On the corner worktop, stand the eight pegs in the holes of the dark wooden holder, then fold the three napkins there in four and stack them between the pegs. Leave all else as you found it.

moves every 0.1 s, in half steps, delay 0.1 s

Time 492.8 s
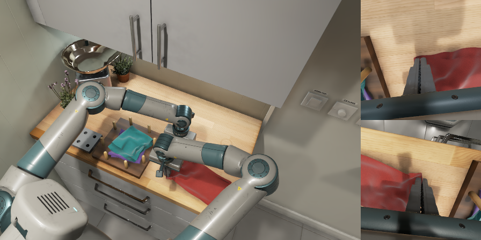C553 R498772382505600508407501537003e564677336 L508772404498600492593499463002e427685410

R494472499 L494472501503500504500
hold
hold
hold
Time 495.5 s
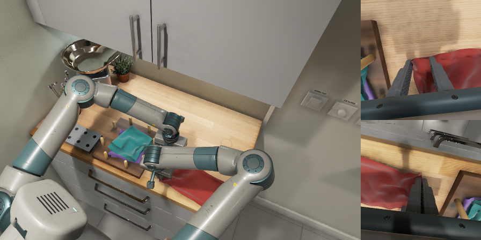C553 R491773379507598520406499534003e560676339 L501774400504600499594496467040e418681413

R498498498 L478502494500496498500
L489506496
L495508497
L498510498
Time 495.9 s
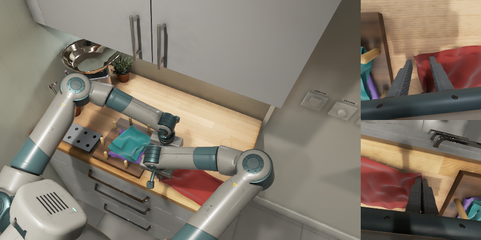C553 R491773379507598520406500534003e560676339 L498774400505600498595495469040e415680414

hold
hold
hold
hold
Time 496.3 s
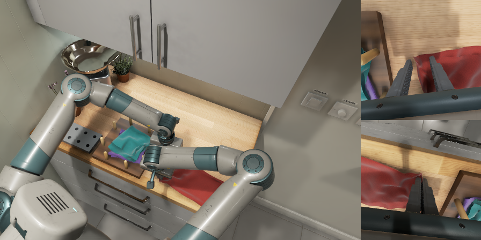C553 R491773379507598520406500534003e560675339 L498776400505600498595494469040e415681414

L500500498500500500494e506498497
L502500498500500500489e507500496
L504500497
L506500497500500500494
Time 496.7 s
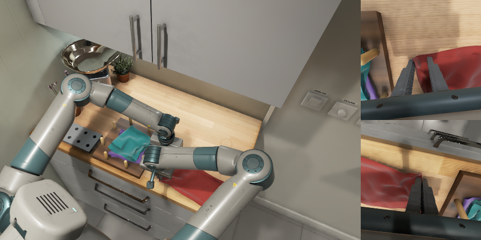C553 R491773379507598520406500534003e560676339 L498776400505600498595495469029e415680414

L507500496
L506500497500500500495
L505500495
L505500495500500500495
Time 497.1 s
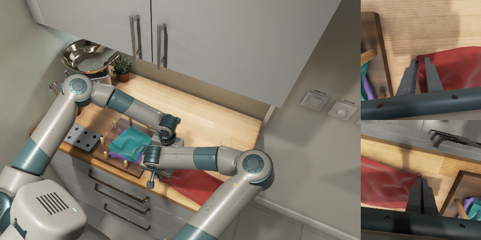C553 R491773379507598520406500534003e560676339 L499776399505600498595495469018e416680413

L505500495
L506500497500500500496
L504500497
L504500497500500500495
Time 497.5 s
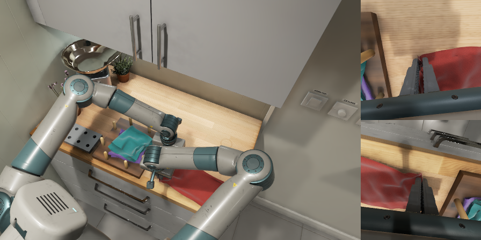C553 R491773379507598520406500534003e560676339 L500776399505600498595495469010e417681413

L504500497500500500495
L504500497
hold
hold
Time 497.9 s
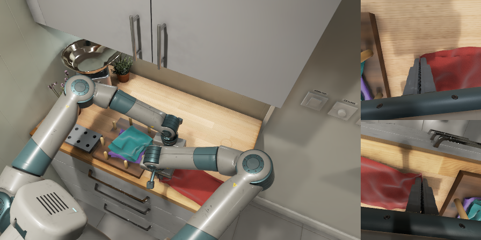C553 R491773379507598520406500534003e560676339 L501776399505600498595495469003e418681413

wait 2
R496492501498500500500 L496490503500502502500
R494484503 L495480507
R495478507496500501500 L492470512499504504500
R493476507496502503500e495486497 L491466514499504506500
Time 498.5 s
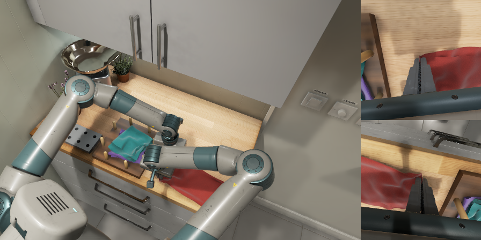C553 R491772379507598519406500534003e560675339 L501775399504600498595496469003e418680412

R493476507496502503500 L491464516500504508500
R491476508496502503500 L491464516500504508500
R493476507496500503500 L493466516500506508500
R493478507496500503500 L493468514
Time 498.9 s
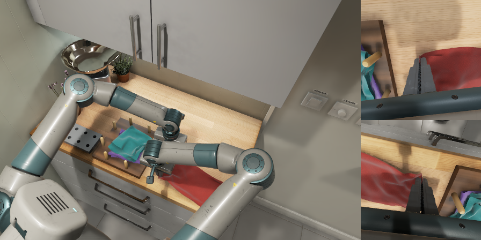C553 R490769380506598517406499535003e559673338 L500770402500600497594499467003e418678412

R495484505 L494476509501504504500
hold
hold
hold
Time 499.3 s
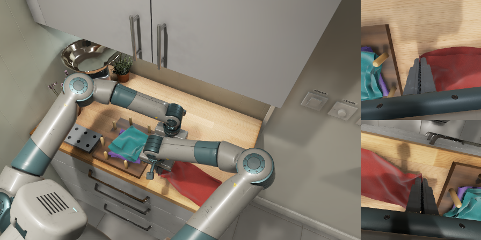C553 R489766382504599516406498535003e559672338 L499766404497600497593501464002e418677411

hold
R498498498
hold
L498500500
hold
hold
L500498500
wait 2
L498498498500500500500
hold
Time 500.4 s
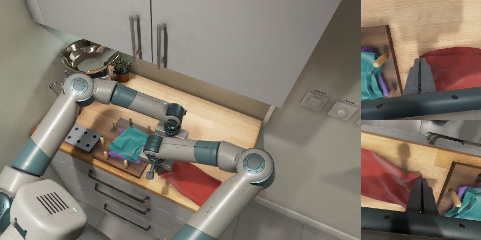C553 R489766382504599516406498535003e559672338 L499766404497600497593502464002e419677411

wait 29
R499482504502500502500 L496482509506500501500
R498464511507500503500 L495464517510500500500
R497448517511500502500 L492448524515498501500
R496440519515498501500 L491440528516498501500
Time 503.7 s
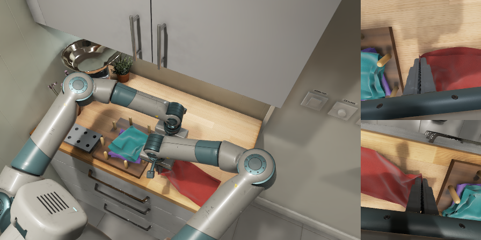C553 R489763383503598517406497535003e559671337 L499763405497600500593503464002e419676411

R492436522515498501500e502470479 L487438529518498500500
R490436522515498501500e500470480 L484436532518498500500
R484438522515498503500e493472485 L479438529518500500500
R478440521513498504500e493472487 L475440527518500500500
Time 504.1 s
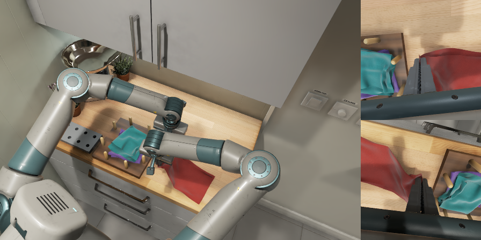C553 R489754386502597525406494534003e560666333 L497754410496600509594507466003e417669408

R471444520513498504500e489474494 L470442526516500501500
R467444519513498502500 L466444525517500503500
R463448518513500502500 L464446523515500503500
R460448516513500502500 L461450520515500503500
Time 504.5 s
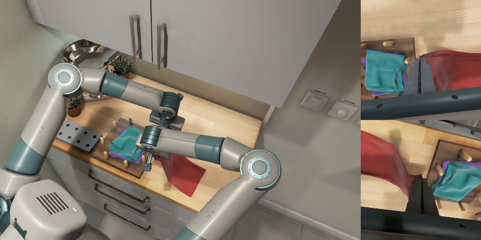C553 R485745390501595532406490532003e558661332 L493745414495598518594510467003e413661406

R458450514513500502500 L461450520515500501500
R458450512513500502500 L459452518515500501500
R456452513513500502500 L459450518515500501500
R456452513511500504500 L456452517515500501500
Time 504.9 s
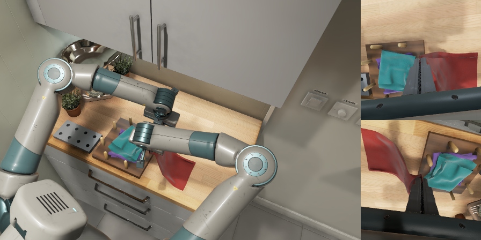C553 R479737393500592539406487532003e554657332 L487737417495597525594514467003e408655404

R458454512511498502500 L459452518515500501500
R462458512511498502500 L462458516513500502500
R471468508 L474470511
L485484507506500501500
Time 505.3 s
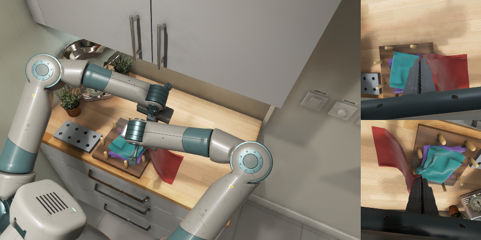C553 R473731395499590545406484530003e550653333 L481730419494595531593516468003e403650403

hold
hold
hold
hold
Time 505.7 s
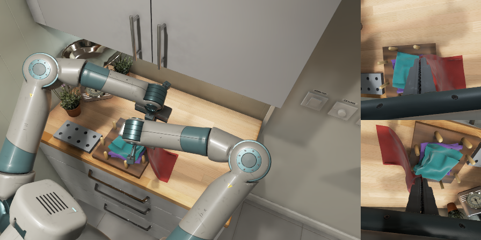C553 R472729396499589546406484530003e549652333 L480729420493594533593517469003e401649402

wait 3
R486498503500502502500e487496507 L489498506502502500500
R475498509502504502500 L480496514504504499500
R465496517504506501500 L469496520506506499500e470496504
R459496520504506499500 L466496523506506499500
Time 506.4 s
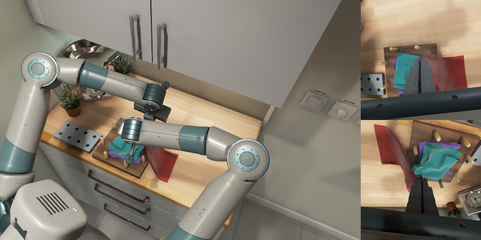C553 R470729397499589546407483531003e548651334 L479729421494594534593518468003e400649402

R457496521504506499500 L464496523506506499500
R457496519504504499500 L463496521506506499500
R456498517504504501500 L463498519
R456498517 L461498520504504501500
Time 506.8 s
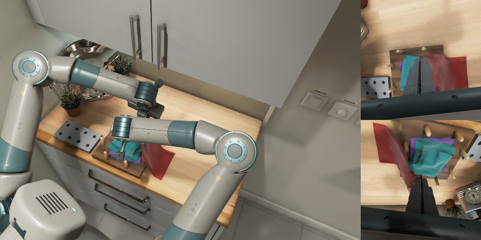C553 R464729401501587549407483533003e541650338 L473728424495593536592518466003e394648403

R456498517 L461498520
R456498515 L459498520
R456498515500500502500 L459498518
R456498513 L459500518
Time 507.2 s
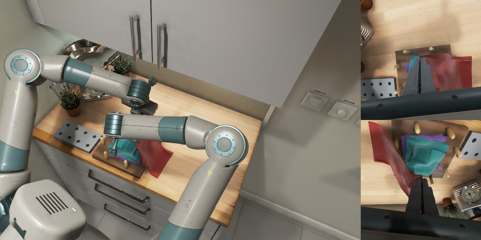C553 R458729404501587549408482534003e535649342 L467728427495593537592519465003e388648404

R456498513e463500521 L459500518502500502500
R456498513e461500522 L457500519
R456500513500498502500e463502521 L456500517
R454500513e463504521 L458500516
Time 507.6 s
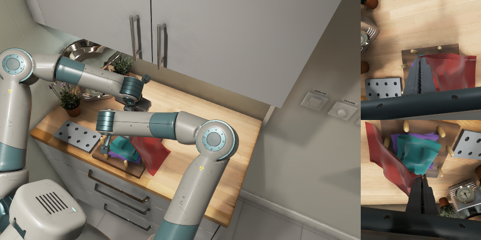C553 R451728407501587550408481534003e529649346 L461728430494592538591520465003e382648405

R456500513 L460502516
R457500510 L462502516
R461500510498500502500 L464502513500500502500
R463502507 L465502511498500502500
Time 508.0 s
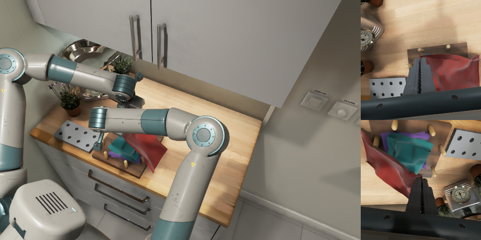C553 R445729409500587550408481534003e523649349 L454729433494592538591520465003e375649405

R465504507496500503500 L467502510
R465504507 L467504510498498500500e474506503
R465504507496498503500 L465504511498500500500
R465504507 L465504511498500500500
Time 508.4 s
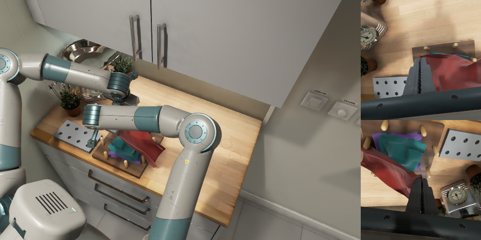C553 R439729411500587548408481534003e518650351 L449729435493593536591520465003e370650406

R464506505496500503500 L467504510498500502500
R466504505496500503500 L469504510498500502500
R474504503 L479504506
L488502502498500500500
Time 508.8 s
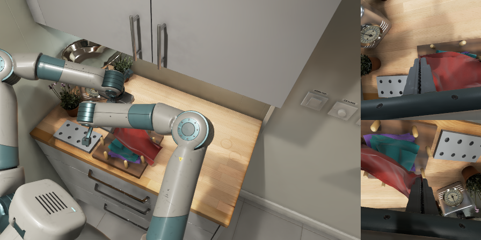C553 R434730413499588547408480534003e514651354 L443730437492593535591521465003e366651406

hold
hold
hold
hold
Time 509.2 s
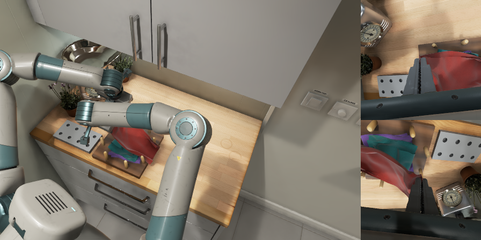C553 R433731413498588547408480534003e512652355 L442730437492594534591520465003e364652406

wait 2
R495494497 L498494500502500500500
R491490498502500500500 L493490504504500499500
R488486500 L489486504
R484484501 L487484505504500499500
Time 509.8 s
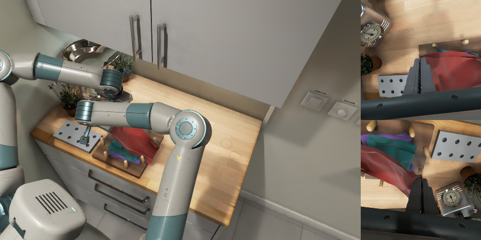C553 R432730414498588547408480534003e512652355 L442730437492594534591520465003e364651406

R484482501502500500500 L487484505504500499500
R486482501504500499500 L489484504504502499500
R486482501 L489484504504502499500
R486484501504500499500 L489484504504502497500
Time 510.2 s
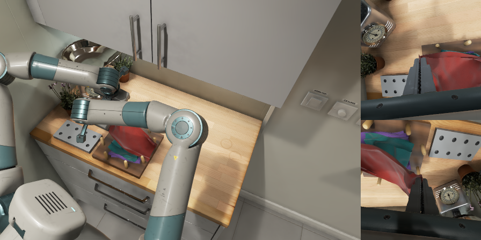C553 R430728415499588548408480534003e509651355 L439728438493593536591521465003e361651405

R484484501 L487482505504500497500
R485486499502500500500 L489484504504500497500
R489488498 L492488502504500499500
hold
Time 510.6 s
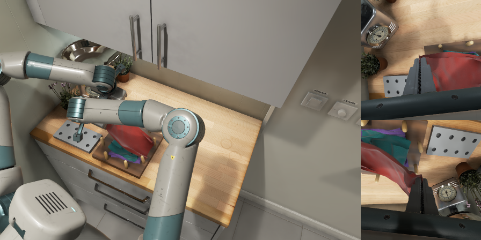C553 R428726416499587550408480534003e507650355 L437725439494593537592520465003e358651405

hold
R499498496500500500500 L502498500
hold
hold
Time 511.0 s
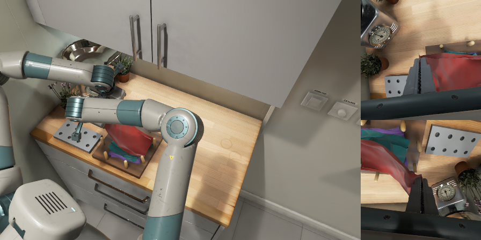C553 R427725416500587550408480534003e506649355 L437724439494592538591520465003e357650404

R499498494
hold
R495498495 L498498498
R489498498500502502500 L494498501502502500500
R482498502500504502500 L488498502502504502500
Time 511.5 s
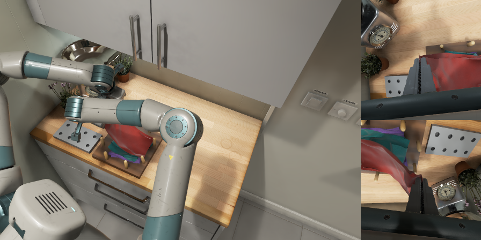C553 R427725416500586550408480534003e506649355 L436724439494592538591521465003e357650404

R478498502 L485500505502506502500
R476498503500504502500 L483498505
R476498503500504502500 L483498505502506502500
R482496502500504502500
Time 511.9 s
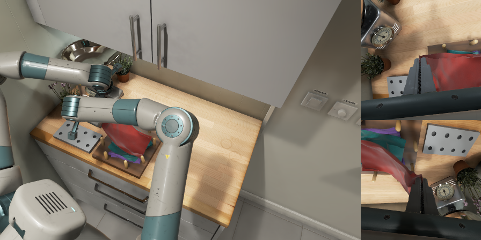C553 R424725417500586550409480535003e503649355 L434724440494592539591521463003e355651404

L494498501
hold
hold
hold
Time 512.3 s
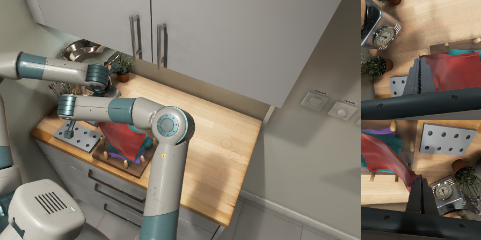C553 R422725418501586551410479537003e500649356 L432724441494592539590522462003e353651404

hold
hold
hold
hold
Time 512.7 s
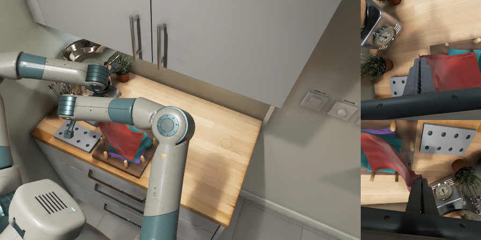C553 R422724418501586551410479537003e500649356 L432724441494592539590522462003e353651404

R501498494 L504498497
R512494487507500496500 L515494491506500497500
R527488480515500493500e504472477 L528490486511500492500e509488494
R538484474522500488500 L539484480516502489500
R544478473524500485500 L544480477520502486500
R544474473524502485500 L544476477520502488500
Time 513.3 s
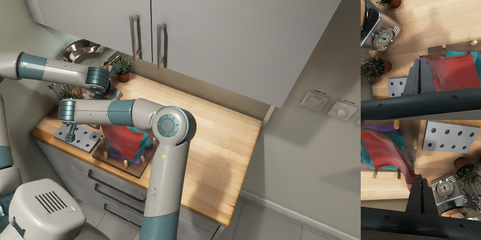C553 R425724416504583556409480536003e501646353 L435723439497590543590521463003e354650403

R544472475522502486500 L545474479520500486500
R542470475518502488500 L545470481516500489500
R542468475514502489500 L545468481512502489500
R540466476511502492500 L543464479509502492500
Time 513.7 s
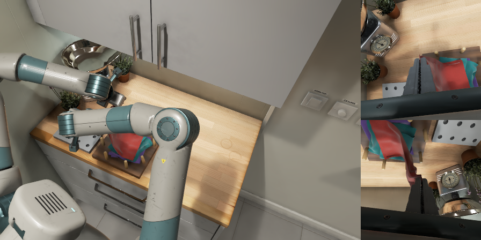C553 R432720413510575566408483534003e502640347 L442719436503586551592518465003e357646401

R540464476507502493500 L541464482507502493500
R538462476507502493500 L541462482507502493500
R536460477507502493500 L540462484507502493500e520480488
R535458479507502493500 L540462484507502493500
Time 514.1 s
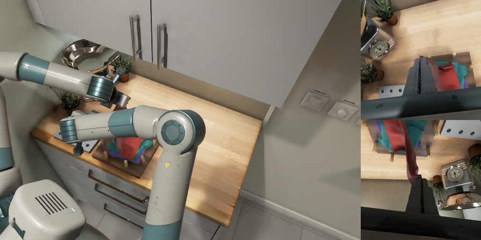C553 R438714410514571569407485534003e505635343 L448714433506583555592516465003e360644399

R533460479505502493500 L538460484506502491500
R529462480 L534462485
R527466482501502496500 L528466488
R523468483 L524470489501502496500
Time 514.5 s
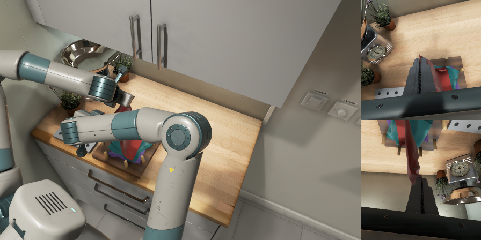C553 R443708407517568572407487535003e508632338 L453708431510582557592513464003e363640397

R520470486500502498500 L522470489
R518468486500502498500e512486477 L522468489
R517468484 L521468492500502498500
R517468484498502498500 L521468492500502498500
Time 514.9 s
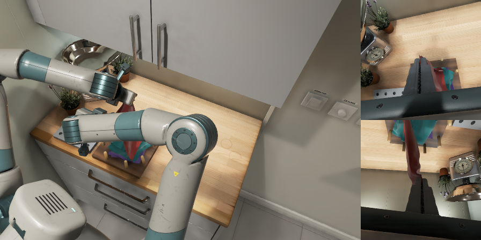C553 R447704406519567571407489536003e510630335 L457703429512581557592512464003e365638396

R518468486 L519468492499502496500
R516468487498500498500 L521468492
R514468489500500498500 L519470492
R510476490 L515478495
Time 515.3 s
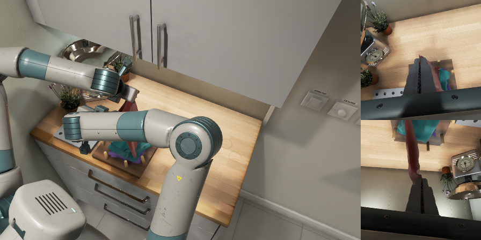C553 R450699405520568571407490536003e513628331 L459699428513582556592510463003e366637395

hold
hold
L502498500
hold
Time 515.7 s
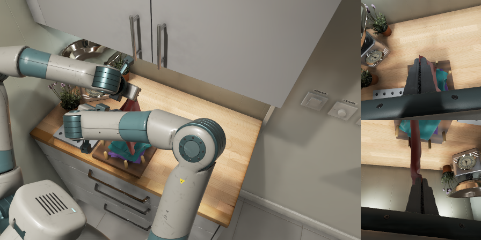C553 R451696404521567571407490536003e514627329 L461696427514582556592510463003e367636394

hold
hold
hold
hold
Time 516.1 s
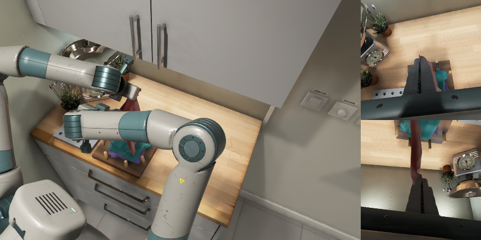C553 R451696404521567571407490536003e514627329 L461696427514582556592510463003e367636394

hold
hold
hold
R499498494
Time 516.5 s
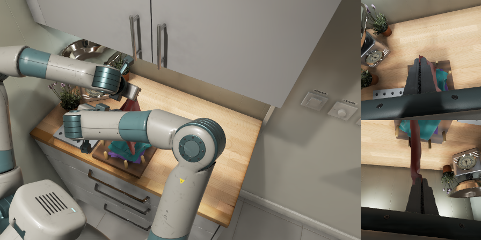C553 R451696404521567571407490536003e514627329 L461696427514582556592510463003e367636394

hold
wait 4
R508490490 L511492496
R518482486 L521484492
R529476480 L530476486e529486490
